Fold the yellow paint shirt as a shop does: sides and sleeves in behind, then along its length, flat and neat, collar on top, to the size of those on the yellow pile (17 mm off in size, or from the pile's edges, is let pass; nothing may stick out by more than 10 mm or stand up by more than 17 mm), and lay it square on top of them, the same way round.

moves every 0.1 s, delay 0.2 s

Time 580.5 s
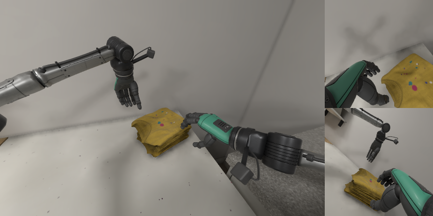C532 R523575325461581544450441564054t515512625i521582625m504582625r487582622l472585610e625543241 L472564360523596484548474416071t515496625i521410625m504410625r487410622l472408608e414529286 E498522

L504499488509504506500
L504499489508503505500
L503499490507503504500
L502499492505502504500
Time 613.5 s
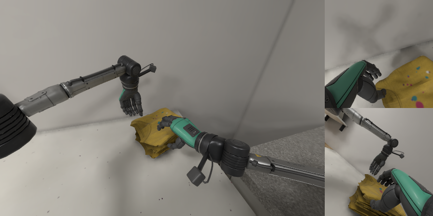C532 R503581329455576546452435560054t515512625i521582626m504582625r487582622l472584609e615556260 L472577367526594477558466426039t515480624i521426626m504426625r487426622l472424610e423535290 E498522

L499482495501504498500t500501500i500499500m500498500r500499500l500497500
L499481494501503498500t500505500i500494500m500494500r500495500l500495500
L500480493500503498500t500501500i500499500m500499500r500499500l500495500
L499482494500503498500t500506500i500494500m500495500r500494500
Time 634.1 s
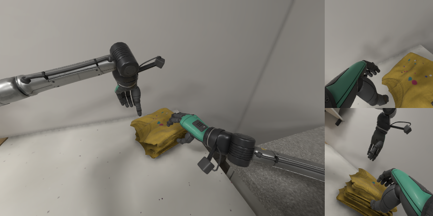C532 R513581335457577548452436560055t515512624i521582625m504582625r487582622l472584609e618554255 L474564353512599500544495410070t515495624i521411625m504411625r487410622l472409608e408529283 E498522

R509492491499500499500
R508494491
R508495491498500499500
R508495491498500499500
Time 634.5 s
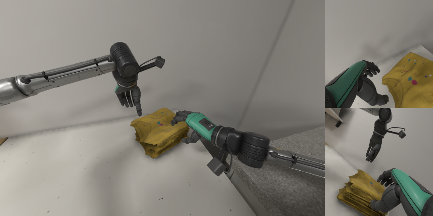C532 R516578332458577548452437561055t515512624i521582625m504582625r487582622l472584609e621550251 L474564353512599500544495410070t515495624i521411625m504411625r487410622l472409608e408529283 E498522

R508495491
R508496492499500498500
R508496492
R507497493499500499500
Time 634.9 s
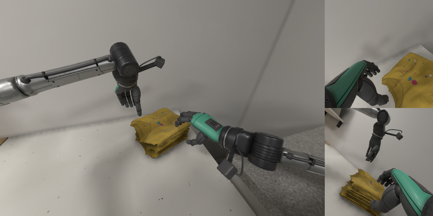C532 R520576328460579546451439562055t515512624i521582625m504582625r487582622l472584609e623547246 L474564353512599500544495410070t515495624i521411625m504411625r487410622l472409608e408529283 E498522

R507499494498500499500
R506499494
R505499494
R503500496
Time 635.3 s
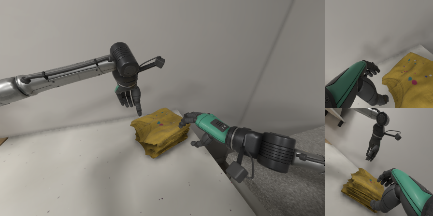C532 R522576325461580545450441563055t515512624i521582625m504582625r487582622l472584609e624545242 L474564353512599500544495410070t515495624i521411625m504411625r487410622l472409608e408529283 E498522

hold
hold
hold
L499500502499499500500i500501500
L499500503498498499500
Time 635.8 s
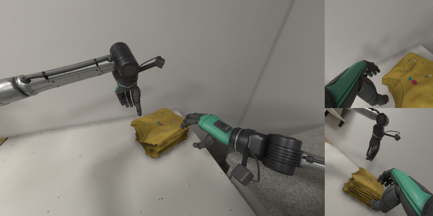C532 R523576324461581544450441563055t515512624i521582625m504582625r487582622l472584609e625544241 L474564353512599500544495410070t515495624i521411625m504411625r487410622l472409608e408529283 E498522

L498500505497498498500
L498499505496498497500
L498499507495498497500
L498499507495498497500
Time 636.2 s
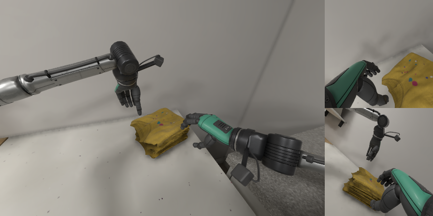C532 R523576324461581544450441563055t515512624i521582625m504582625r487582622l472584609e625544241 L473564355514599496546490412070t515496624i521411625m504411625r487410622l472409608e410530284 E498522

L497500507495498496500
L497500507494498496500
L497500508494498496500
L498500508494497497500
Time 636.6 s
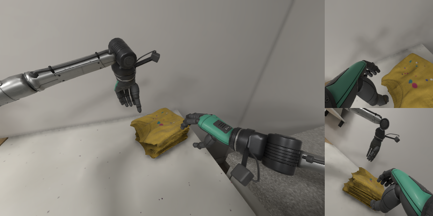C532 R523576324461581544450441563055t515512624i521582625m504582625r487582622l472584609e625544241 L473564358520597489547481414070t515496624i521411625m504411625r487410622l472409608e412530285 E498522

L498500508495497497500
L498500507495498497500
L497500506496498497500
L498500506496498497500
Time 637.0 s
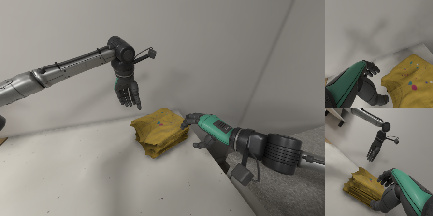C532 R523576324461581544450441563055t515512624i521582625m504582625r487582622l472584609e625544241 L472564361525595482549471418070t515496624i521411625m504411625r487410622l472409608e415530287 E498522

L498500505496498497500
L499500504497499498500
L499500502
hold
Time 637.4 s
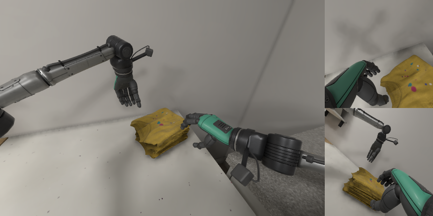C532 R523576324461581544450441563055t515512624i521582625m504582625r487582622l472584609e625544241 L471564362529593477550465421070t515496624i521411625m504411625r487410622l472409608e418531288 E498522

hold
R499500502 L501501499500499500500
R497500503 L503502499
R496500505 L505504499499499501500
R496500505501500501500 L505504499
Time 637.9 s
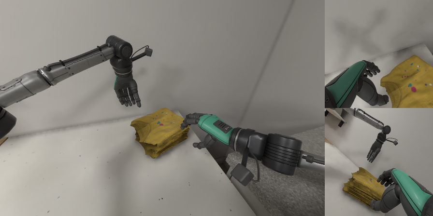C532 R523576325461581544450441563055t515512624i521582625m504582625r487582622l472584609e625545242 L472564363529593477551465421070t515496624i521411625m504411625r487410622l472409608e418531288 E498522

R496501506 L506505499500499501500
R495502506502500501500 L507505498500499501500
R495503507 L507506498499499501500
R494504507501500501500 L507507498499499501500
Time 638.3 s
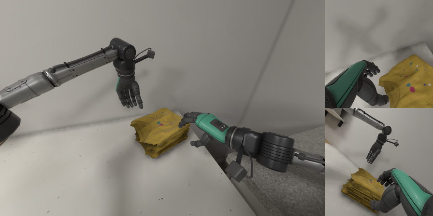C532 R521576327460580545450440563055t515512624i521582625m504582625r487582622l472584609e624546245 L474566362528593477552465422070t515496624i521411625m504411625r487410622l472409608e420531289 E498522

R494504507501500501500e497503509 L507507499499499502500
R494504507502500502500e496503509 L508507498500499502500
R495504507 L508507498500498501500
R494506507501500501500 L508507498499498501500
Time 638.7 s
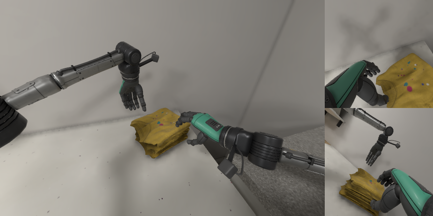C532 R519578330459578547451438561055t515512624i521582625m504582625r487582622l472584609e622548248 L477569361526593476554465423070t515496624i521411625m504411625r487410622l472409608e423532290 E498522

R494506507 L508507498
R494506507 L508506498499499501500
R495507506 L507506498500499501500
R495507505 L506505498500499501500
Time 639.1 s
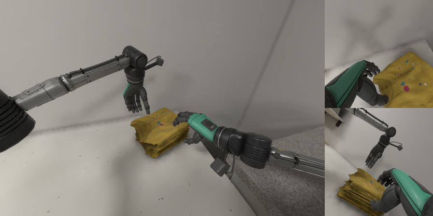C532 R516580333458577548452436561055t515512624i521582625m504582625r487582622l472584609e620551252 L480572361526593475556465425070t515496624i521411625m504411625r487410622l472409608e425533290 E498522

R496507505 L506505498500499501500
R497507505 L506505499
R497507504 L505505499499499501500
R498506503 L504504499
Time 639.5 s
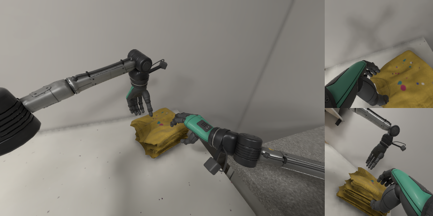C532 R515583336458577548452436561055t515512624i521582625m504582625r487582622l472584609e619553255 L483574360525594476558466426070t515496624i521411625m504411625r487410622l472409608e427534291 E498522

R498503502
hold
hold
hold
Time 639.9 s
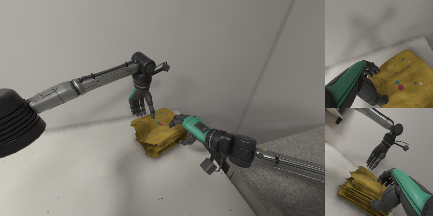C532 R514585337458577548452436561055t515512624i521582625m504582625r487582622l472584609e618554255 L484576360524594475558465427070t515496624i521411625m504411625r487410622l472409608e428534291 E498522

hold
R500501499501500501500 L500501500
R500502499 L500503500501500501500
R500504499 L500504499
R500505500 L500505499
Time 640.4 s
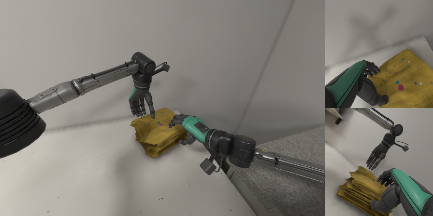C532 R514586337457576548453436560055t515512624i521582625m504582625r487582622l472584609e618555255 L484576360524594475558466426070t515496624i521411625m504411625r487410622l472409608e428535291 E498522

R500506500 L500505499
R500506500 L500505500e499499500
R500505501 L501505500
R499505501 L501505500
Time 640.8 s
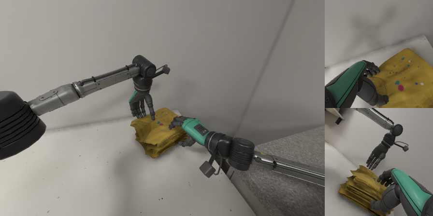C532 R514588337457576548453436560055t515512624i521582625m504582625r487582622l472584609e618556255 L484579360523594476559467426070t515496624i521411625m504411625r487410622l472409608e428535291 E498522

R499505500 L500506499
R499506500 L500506499
R500506500 L500505499
R500506500 L500505500
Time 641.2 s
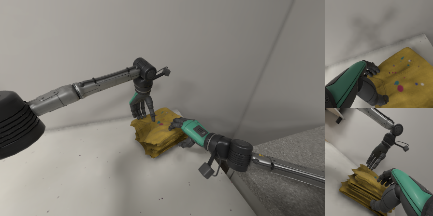C532 R513590337457576548453436560055t515512624i521582625m504582625r487582622l472584609e617558255 L484581359523594476559467426070t515496624i521411625m504411625r487410622l472409608e427536291 E498522

R500506500 L500505500
R499506500 L500506499
R499505500 L500505499
R500505500 L500505499
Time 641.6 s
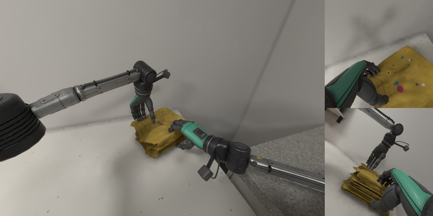C532 R513593337457576548453435560055t515512624i521582625m504582625r487582622l472584609e617560255 L484583359523594476559467426069t515496624i521412625m504411625r487410622l472409608e427537291 E498522

R500504501 L500504500
L500503500
hold
Li500499500
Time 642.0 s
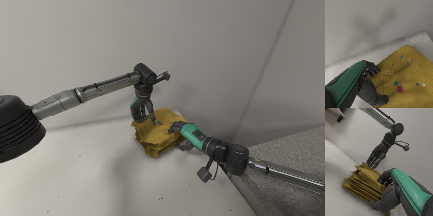C532 R513594337457576548453435560055t515512624i521582625m504582625r487582622l472584609e616561255 L484584360523594476559467426069t515496624i521412625m504411625r487410622l472409608e427538291 E498522

hold
Rm500499500
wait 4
R500497500 L500498499
R500494500 L500495499
R500492500 L500492500499500499500
R500490500 L500490500
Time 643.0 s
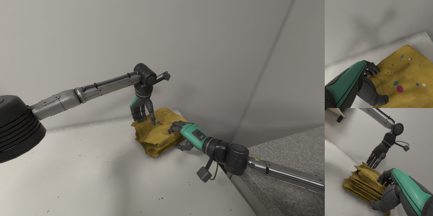C532 R513593337457576548453435560055t515512624i521582625m504582625r487582622l472584609e616560255 L484584359523594476559467426070t515496624i521411625m504411625r487410622l472409608e427537291 E498522

R500489500 L500489500
R500488500 L500488499
R500488500 L500488500
R500488499 L500488500499501500500
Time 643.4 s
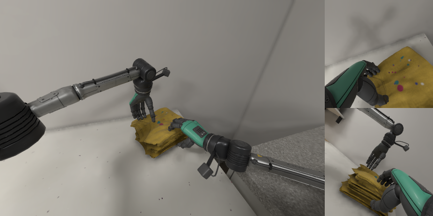C532 R513589337457576548453436560054t515512624i521582625m504581625r487582622l472584609e617558255 L484580359524594475558466426070t515496624i521411625m504411625r487410622l472409608e427536291 E498522

R501488498 L500489500
R502487498 L500489500500501499500
R504487495 L499489500501501498500
R506486492 L497489500
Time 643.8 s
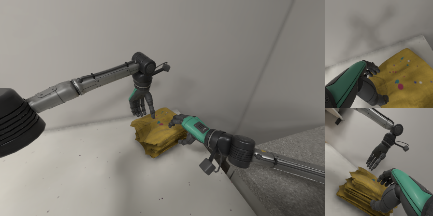C532 R514584337457576548453436560054t515512624i521582625m504581625r487582622l472584609e618555255 L484575359524594474557465426070t515496624i521411625m504411625r487410622l472409608e428534291 E498522

R507488491 L495490500501501499500
R507489491 L494490501501502499500
R507492491499500499500 L493490502501502498500e495494499
R506493491 L492490502e493494497
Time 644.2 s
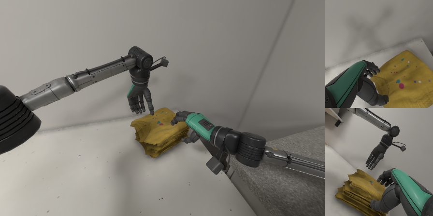C532 R516579334457576548453435560054t515512624i521582625m504581625r487582622l472584609e620551251 L483571360525593475555465424070t515496624i521411625m504411625r487410622l472409608e426533291 E498522

R506494492499500498500 L491491502500501498500e494495498
R506496491498500499500 L490493502500502498500
R506495492498500499500 L490492503
R506496492498500499500 L490494502501501499500
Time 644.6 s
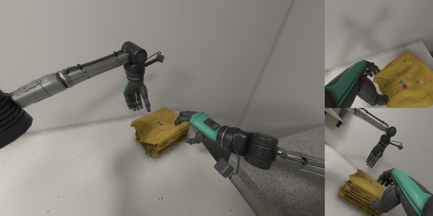C532 R519577330459578547452437561054t515512624i521582625m504581625r487582622l472584609e622548248 L479567361528593475553464423070t515496624i521411625m504411625r487410622l472409608e423531290 E498522

R506496493 L490495502501501499500
R505497493499500499500 L489496502501501499500
R505498493499500499500 L490496502500501499500
R505498494499500499500 L491496502500501499500
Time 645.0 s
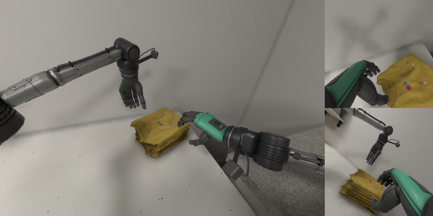C532 R521576327460579546451439562054t515512624i521582625m504581625r487582622l472584609e624546244 L475565362528593476551464422070t515496624i521411625m504411625r487410622l472409608e420531289 E498522

R504499495499500499500 L492497502
R503499495 L493498502501500499500
hold
L498499500
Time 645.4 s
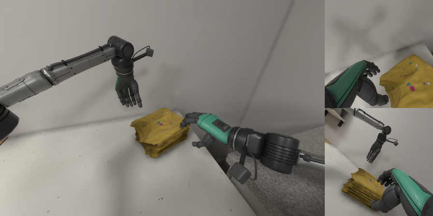C532 R523575325461580545450441563054t515512624i521582625m504581625r487582622l472584609e625544241 L472564363530592476550463421070t515496624i521411625m504411625r487410622l472409608e418531288 E498522

R500500500
hold
hold
L501500498501501501500
L501500496502502502500
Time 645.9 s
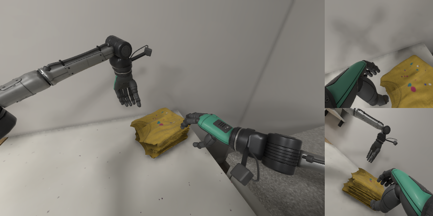C532 R523575325461581545450441563054t515512624i521582625m504581625r487582622l472584609e625544241 L471564363530592476550464421070t515496624i521411625m504411625r487410622l472409608e418531288 E498522

L502499494504502502500
L502499494504502502500
L502499493505502503500
L502499493505502504500
